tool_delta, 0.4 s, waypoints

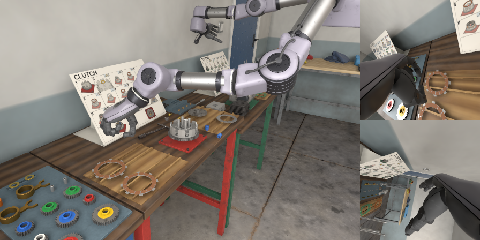R 235 154 1603, 86 45 25, -20 -16 97, 96, tips 15 -12 123, 26 105 124, 5 106 125, -16 106 122, -40 102 103. L -180 356 667, -4 100 0, 100 4 5, 12, tips 15 -27 108, 23 -66 110, 5 -43 74, -11 -40 66, -27 -38 59. Base. Camera 492, 1 40 92, 100 -2 0

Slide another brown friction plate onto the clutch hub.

R500501500t500500500i500500500 L501501500500500500499t500501500i500500500m500500500r500500499l500500500 B501562500
